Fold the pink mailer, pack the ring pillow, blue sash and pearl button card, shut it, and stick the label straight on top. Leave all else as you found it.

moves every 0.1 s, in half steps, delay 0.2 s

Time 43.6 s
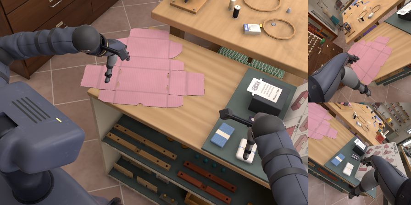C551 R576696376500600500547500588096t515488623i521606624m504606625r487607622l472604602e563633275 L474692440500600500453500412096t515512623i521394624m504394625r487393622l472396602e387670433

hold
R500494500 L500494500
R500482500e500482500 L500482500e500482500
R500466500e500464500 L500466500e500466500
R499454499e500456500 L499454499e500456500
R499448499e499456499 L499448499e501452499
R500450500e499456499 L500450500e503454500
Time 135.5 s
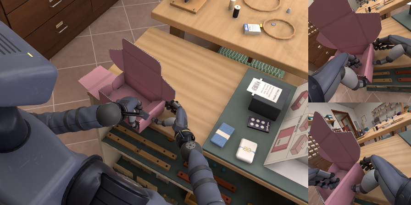C551 R512739432426539555553484583062t515508624i522585625m504585625r487585621l473587609e547709309 L491739423523597502481507402047t517485624i521422626m504422625r487422621l472420609e402727405

R496504501 L520512498487552501500t502494500
R496504501i499494500 L520508495493544501500
L516504494497532500500t501494500e496484525
R493504501t500502500i499494500 L513504491500526500500t500493500i502499501
L515504489500522500500i502499501
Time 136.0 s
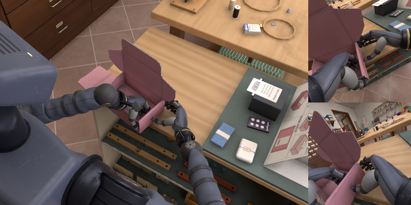C551 R512739432426539555553484583062t514507624i521584625m504585625r487585621l473587609e547709309 L494742422517596478441492419048t518486625i519423625m504422625r487422621l472420609e396724412

Rt501503500 L512504489499514499500t498493499i504499501
Rt502504501i500494501 L510506491499508499500t496492499
Rt503504501 Li506499501
Rt504505501i500495501 Lt495492499
Lt494492499i507499501
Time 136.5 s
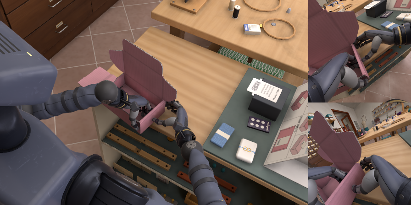C551 R513739432426539554553484584063t513507624i520584625m504585625r487585621l473587609e548708309 L495741421514596477433492426047t519485625i517423625m504422625r487422621l472420609e396722415

hold
R490504504t504505500 L512506489t494492499i508499501
R497504506501496501500t505505500 L522506488499500499500
R507504507501492501500i501494499 L532504484499496499500t495492498i507498501
R510504508501490501500t506506500 L537504485499494499500i507498500
R510504508501488501500 L537504485499494499500i507499500
R507504507500488500500t505507501 L536504486499494499500
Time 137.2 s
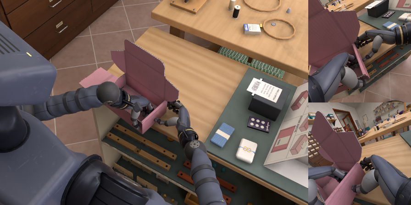C551 R515739432424539552550484585063t514507624i520585626m504585625r487585621l473587609e547709309 L497742421515596478436492423047t515485625i520422626m504422625r487422621l472420609e398722414

R505502509500488500500t505507501 L536504486499494499500t497492499i507499501
R505502509501488501500t505508501i501494500 L536504486499494499500
R504502507501490501500 L536504486499496499500
R495502507501494501500 L529506490490500504500
Rt505509500 L519510491483504511500
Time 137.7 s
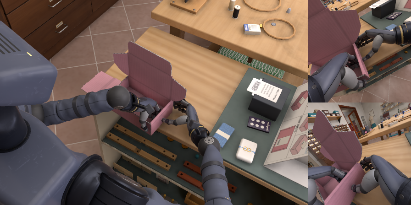C551 R521739432419540542539484591063t514507625i521585625m504585625r487585621l473587609e546710312 L504742420517596480445492417047t514485624i521423625m504422625r487422621l472420609e406723411

Rt506509500 L515514492481506515500
Ri501494501 L513514491482506513500t499490500i507498501
Rt506510500 L513510491485506508500i507498501
Lt500490499
Lt500490499
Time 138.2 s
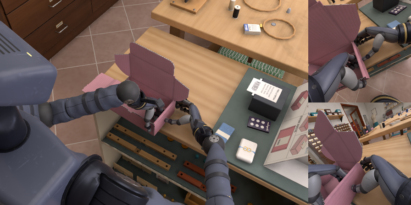C551 R522739432417540540537484592063t514507624i521585625m504585625r487585621l473587609e546710314 L506742420508595468449477417048t513485624i521422626m504422625r487422621l472420609e414720411

Rt507510500 L510508491
Ri501492500 Lt501491499i506500500
Li506501500
hold
L506508495499506499500t501491499
Rt508510499i501491499 L500506497502504496500i506502500
L496506501502504496500t501491499i505502500
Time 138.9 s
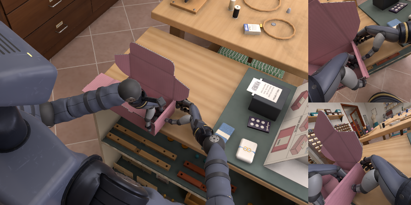C551 R523739432417540540537484592062t514508624i521586626m504585625r487585621l473587609e546710314 L506742420508594468449476417047t514484624i522420625m504422625r487422621l472420609e414720412

Rt508510499 L491504502502500496500
Ri500490500 L490500504503482494500t500492500i503503500
Rt507509500 L489498502503466494500
L496498501503474497500i501503500
Rt504506501i499489500 Li498502500
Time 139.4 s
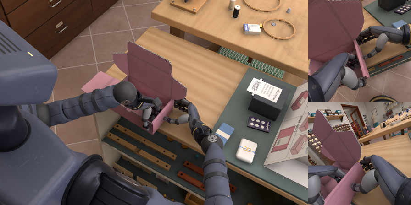C551 R521739433417539540537484592059t517511624i522586625m504585625r487585621l473587609e546710314 L504743421514595472457480412046t514483624i526422626m504422625r487422621l472420609e411722411

Rt503505501 L501502501t503494499i496500500
Rt502504500 L501502501500500500500t504495499i496499500
Rt502503500i499488499 Lt505495499i497498500
Rt501503500 Lt506495500i498499500
R500500500500500500500t501502500 L500500500500500500500t506496500
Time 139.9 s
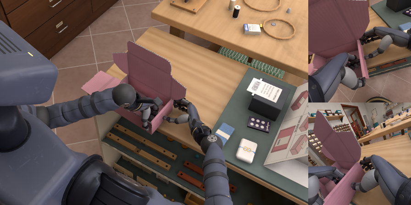C551 R521739433417539540537484592058t518512625i522586625m504585625r487585621l473587609e546710314 L503742421517595473463481409045t512483624i522423626m504422625r487422621l472420609e411723408

Rt500502500 Lt507496500
Rt500502500i499490500
Rt499502500
Rt499502500
Rt499501499
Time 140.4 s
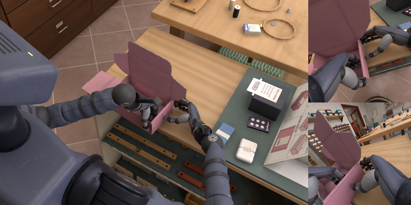C551 R521739433417539540536484592058t517511625i521583625m504585625r487585621l473587609e546710314 L503742421516595473462480409046t515483624i521422626m504422625r487422621l472420609e411723409

R494504500t499501499i500492499
R490506498501502501500t498501499 L503500503503496500500t505496499
R490506498t498501500i500493499 L504500504
Ri500493500
R493504498i500493500
